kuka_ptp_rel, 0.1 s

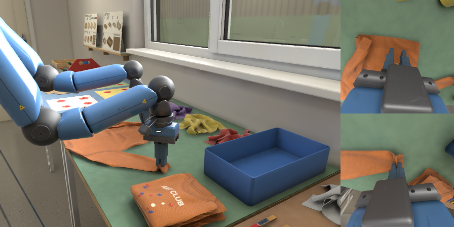R joints 15 17 94 0 -111 -55, 513 -334 812, -1 0 -100, 64 -77 0, 4. L joints -27 34 67 -3 -89 27, 617 -46 822, 21 -4 -98, -1 -100 4, 20. Torso joints 633. Base. Camera 140 -965 1209, 51 80 -32, 84 -54 0

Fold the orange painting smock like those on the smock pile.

R: PTP_REL {A1 0.02, A2 0.02, A3 -0.05, A4 0.01, A5 0.02, A6 -0.01}
R: GRIP(1.5)
L: PTP_REL {A1 -0.25, A2 0.58, A3 -1.02, A4 -0.04, A5 0.17, A6 0.26}
